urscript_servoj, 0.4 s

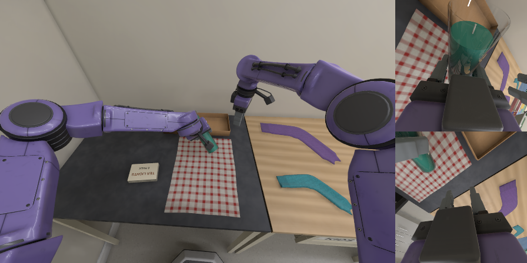R joints 130 1 23 60 7 -87 -20, 622 -135 196, 0 0 -100, 91 -42 0, 41. L joints 111 25 62 99 57 54 -80, 597 14 124, 56 -24 -80, 32 -82 47, 59. Torso joints 699. Base. Head 4 46. Camera 131 5 616, 69 5 -72, 7 -100 0
servoj([2.2614, 0.0099, 0.3930, 1.0493, 0.1166, -1.5125, -0.3497]) # right
rq_move(143) # right
servoj([1.9359, 0.4320, 1.0894, 1.7360, 0.9952, 0.9504, -1.3936]) # left
rq_move(96) # left
set_torso([0.699])
set_base([0.000, 0.000, 0.0000])
set_head([0.0686, 0.8018])

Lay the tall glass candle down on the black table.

servoj([2.1003, 0.0303, 0.4294, 1.0145, -0.0276, -1.3747, -0.7074]) # right
rq_move(170) # right
servoj([1.8968, 0.4330, 1.1509, 1.7097, 1.1667, 1.0593, -1.2886]) # left
rq_move(123) # left
set_base([0.000, 0.000, 0.0002])
